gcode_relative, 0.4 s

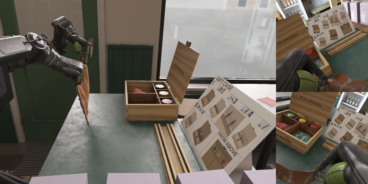R 444 -36 1054, 8 36 -93, 98 13 13, 0, tips 16 39 125, 19 53 126, 6 45 63, -10 43 56, -22 42 51. L 444 160 1091, 10 -37 -92, -97 17 -17, 0, tips 13 -39 125, 17 -50 125, 6 -45 62, -10 -43 56, -22 -42 51. Base. Camera 614 -832 1347, 9 92 -38, 100 -8 4

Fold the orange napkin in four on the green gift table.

T1 G91 G1 X0.5 Y6.5 Z25.1 A-4.1 B-2.3 C-2.8 S0.0
T2 G91 G1 X-0.3 Y11.2 Z-3.3 A-0.1 B-0.2 C4.7 S0.0
